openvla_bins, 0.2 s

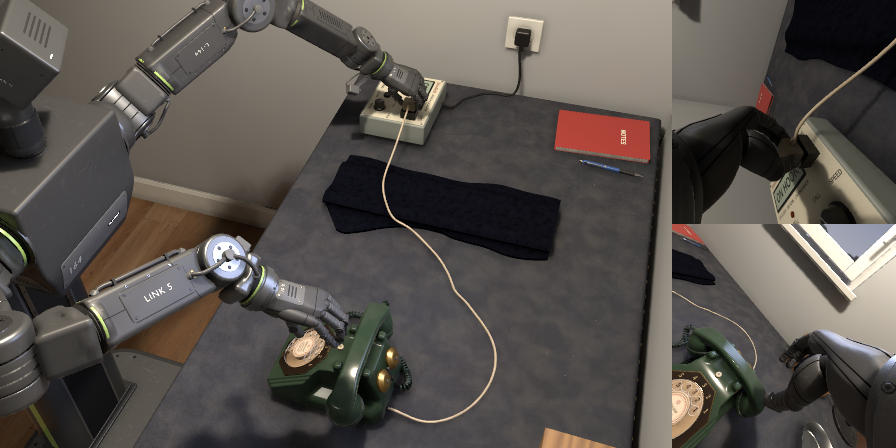R -26 157 1092, 24 71 67, 97 -13 -21, 46, tips 13 10 105, 18 68 105, 3 68 106, -10 69 102, -22 68 94. L 167 -282 1706, 21 34 91, -92 -25 31, 23, tips 16 -25 104, 17 -61 106, 4 -60 105, -11 -53 102, -24 -55 92. Camera 1099, -4 -71 -70

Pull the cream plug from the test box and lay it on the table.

127 128 128 128 128 128 146 128 128 128 128 128 128 128 128 128 128 128 128 128 128 128 128 127 127 120 146 110 25 127 128 129 128 128 128 128 128 128 128 128 128 128 128 128
